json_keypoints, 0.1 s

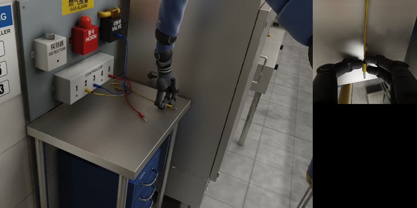R -44 -880 7, -20 6 -98, -93 -33 17, 5, tips 0 -16 159, 15 9 160, -15 15 160. Base. Camera 818 -37 701, -60 -63 -50, -77 62 13
{"arm": {"points": [-20.8, -887.8, 124.1, -32.5, -876.2, 4.6, -56.1, -884.5, 8.8], "thumb": [0.0, -16.1, 158.7], "index": [15.2, 8.7, 160.2], "middle": [-15.2, 14.8, 160.1]}, "base": [0.0, 0.0, 0.000]}

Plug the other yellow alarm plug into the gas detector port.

{"arm": {"points": [-20.8, -887.8, 123.7, -35.0, -877.1, 4.6, -53.6, -883.6, 7.9], "thumb": [0.0, -11.6, 157.1], "index": [15.2, 8.9, 158.5], "middle": [-15.2, 10.6, 158.5]}, "base": [0.0, 0.1, 0.000]}
